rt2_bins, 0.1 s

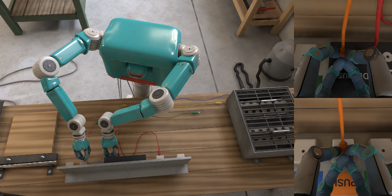R 624 -169 910, 61 19 -77, 32 83 46, 8, tips 0 -12 123, 14 0 124, 0 9 120, 3 0 114. L 578 -36 906, 61 17 -78, -73 52 -45, 0, tips 0 11 120, 14 0 121, 0 -3 116, -6 0 116. Base. Camera 791 195 2015, -47 -9 -88, -22 98 1

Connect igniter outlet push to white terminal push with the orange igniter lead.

0 128 128 128 128 128 128 202 128 127 129 130 128 129 128 129 129 127 128 129 129 128 128 128 128 128 219 128 134 130 136 128 132 128 121 131 121 128 131 128 128 128
